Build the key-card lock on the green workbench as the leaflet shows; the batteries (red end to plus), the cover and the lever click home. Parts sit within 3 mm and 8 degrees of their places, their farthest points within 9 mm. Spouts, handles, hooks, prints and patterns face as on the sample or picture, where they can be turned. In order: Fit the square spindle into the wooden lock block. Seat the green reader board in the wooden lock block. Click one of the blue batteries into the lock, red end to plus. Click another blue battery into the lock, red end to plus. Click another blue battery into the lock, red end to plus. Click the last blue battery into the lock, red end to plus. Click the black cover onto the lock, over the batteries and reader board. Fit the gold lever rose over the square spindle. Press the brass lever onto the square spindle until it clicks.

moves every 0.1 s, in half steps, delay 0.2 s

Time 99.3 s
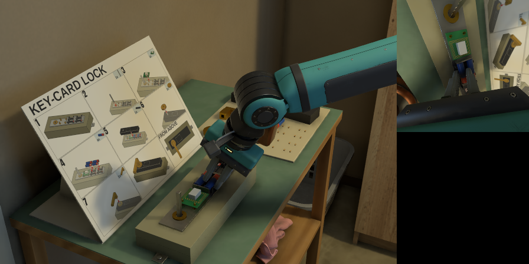C530 R505662475463591520421458544017

hold
R508486498
R517472496
R531456511499500497500
R546450532499502494512
R560458570495502490500
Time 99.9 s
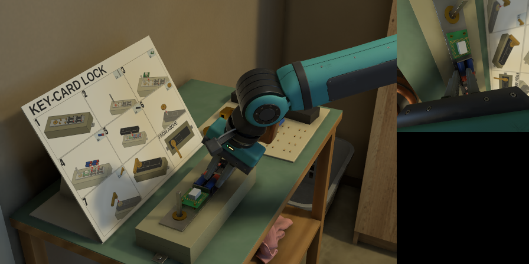C530 R507660474463591520421458544017

R569472599491502485500
R573490623489502484500
R570502631490502482500
R569506633492502483500
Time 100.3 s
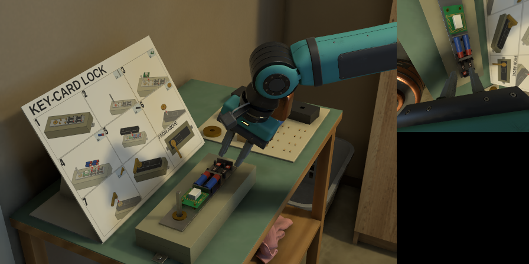C530 R517654487469594517418465546029

R569508633492502483500
R569510633492502483500
R569510633490502482500
R567510632490502482500
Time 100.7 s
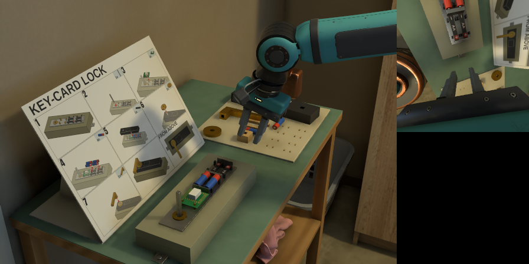C530 R528655509479597512416476548029

R566510633492504483500
R568512634492504483500
R567516632492502483500
R564526622491502485500
